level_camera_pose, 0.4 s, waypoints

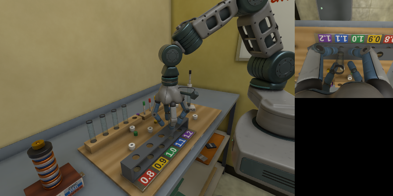R 72 312 526, 0 100 1, -100 0 -9, 48, tips 0 -37 157, 30 0 158, 0 30 158, -37 0 157. Base. Camera 424, -2 36 93, 100 6 0
R518578382500600501400500491048t500500500i500500500m500500500r500500500 B500500500

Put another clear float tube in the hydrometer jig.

R518577382500600501400500491048t500504501i504500500m500503500r503500501
